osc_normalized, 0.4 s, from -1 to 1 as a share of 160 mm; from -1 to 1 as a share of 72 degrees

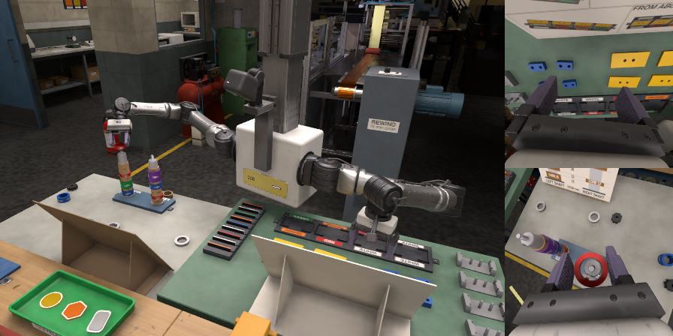R 297 -634 289, 51 49 -71, 70 -71 0, 53. L 250 480 244, 0 0 -100, 0 -100 0, 94. Base. Camera 1082 669 865, -72 -53 -44, -60 80 2

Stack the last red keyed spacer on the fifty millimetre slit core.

[0.004, 0.001, -0.154, 0.000, 0.000, 0.000, 0.10, 0.000, 0.000, 0.000, 0.000, 0.000, 0.000, -1.00, 0.000, 0.000, 0.000]
